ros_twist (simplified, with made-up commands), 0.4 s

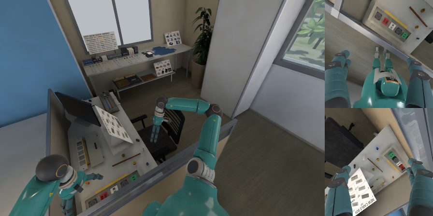R 369 -394 1093, 9 27 -96, -37 90 22, 126, tips 0 -75 146, 12 74 147, -12 74 147. L 405 75 1209, 0 0 -100, 0 -100 0, 126, tips 0 75 145, 12 -74 147, -12 -74 147. Base. Camera 39 77 1815, 37 -65 -66, -88 -48 -3

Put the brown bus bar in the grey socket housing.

right_twist: {linear: {x: 0.080, y: 0.114, z: -0.125}, angular: {x: -0.11, y: -0.03, z: 0.81}}
right_gripper: {position: 0.126}
right_thumb: {thumb_x: 0.000, thumb_y: 0.000, thumb_z: 0.000}
right_index: {index_x: 0.000, index_y: 0.000, index_z: 0.000}
right_middle: {middle_x: 0.000, middle_y: 0.000, middle_z: 0.000}
left_twist: {linear: {x: 0.000, y: 0.000, z: 0.000}, angular: {x: 0.00, y: 0.00, z: 0.00}}
left_gripper: {position: 0.126}
left_thumb: {thumb_x: 0.000, thumb_y: 0.000, thumb_z: 0.000}
left_index: {index_x: 0.000, index_y: 0.000, index_z: 0.000}
left_middle: {middle_x: 0.000, middle_y: 0.000, middle_z: 0.000}
cmd_vel: {linear: {x: 0.000, y: 0.000}, angular: {z: 0.000}}
